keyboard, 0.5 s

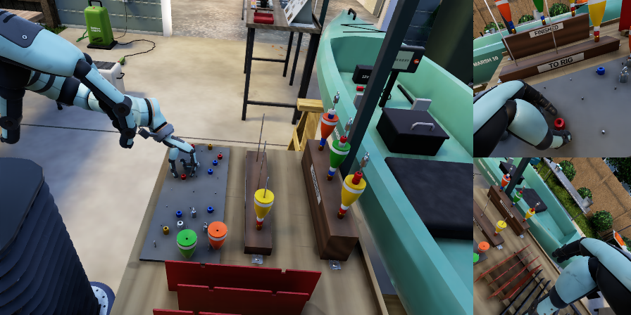R -141 170 231, 0 100 0, 99 0 14, 81, tips 13 -10 103, 18 89 104, 3 90 105. L -107 599 648, 7 87 -50, -99 0 -14, 18, tips 13 -17 105, 12 -58 105, 5 -36 62. Base. Camera 616, 5 63 77, 100 -7 0

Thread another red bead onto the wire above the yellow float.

L> f3 x12 thumb 0 -7 0 index 1 7 0
